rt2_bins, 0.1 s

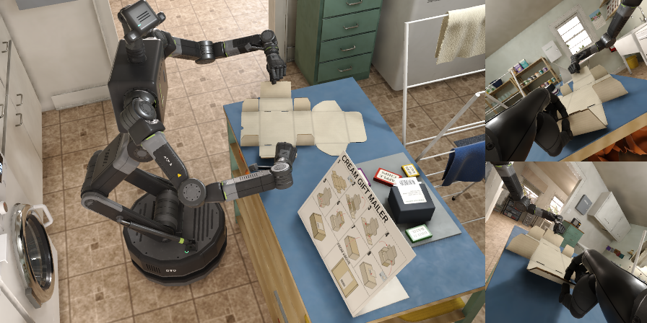R 517 -212 56, 3 54 -84, 20 82 54, 0, tips 16 35 107, 20 49 103, 6 46 63, -11 44 55, -22 42 51. L 519 212 61, 2 -55 -84, -20 82 -54, 0, tips 17 -37 104, 19 -52 107, 7 -44 64, -10 -41 57, -22 -41 52. Base. Camera 402 -1499 1412, -2 68 -73, 100 -2 -4

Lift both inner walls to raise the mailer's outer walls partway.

0 128 127 132 135 128 128 255 128 128 128 128 128 128 128 128 128 128 128 128 128 128 128 128 129 131 122 128 128 255 128 128 128 128 128 128 128 128 128 128 128 128 128 128 128 128 128 128
